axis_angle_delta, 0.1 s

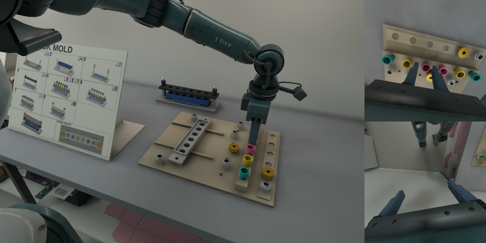R 317 -153 492, 0 0 -100, 0 100 0, 110. L 402 469 61, 1 0 -100, -33 -95 0, 34. Base. Camera 246 -42 425, -7 84 -54, 100 8 0

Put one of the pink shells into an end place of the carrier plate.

right position: 0.0 0.0 0.0
left position: 0.0 0.0 -0.4; gripper: 3.3
base: 0.0 0.0 0.0
